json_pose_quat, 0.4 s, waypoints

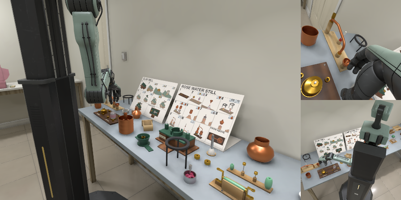R 10 521 105, 0 0 -100, 16 99 0, 54, tips 19 20 148, 31 93 150, 8 92 150, -13 49 79. Base. Camera 428 -776 486, -9 96 -27, 100 9 -1
{"arm": {"position": [0.010, 0.521, 0.105], "rotation": [0.002, -0.080, -0.997, 0.001], "gripper": 0.054, "thumb": [0.019, 0.020, 0.148], "index": [0.031, 0.093, 0.150], "middle": [0.008, 0.092, 0.150], "ring": [-0.013, 0.049, 0.079]}, "base": [0.000, 0.000, 0.000]}

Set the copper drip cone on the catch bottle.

{"arm": {"position": [0.009, 0.599, 0.081], "rotation": [0.002, -0.125, -0.992, -0.001], "thumb": [0.019, 0.019, 0.148], "ring": [-0.013, 0.048, 0.079]}}
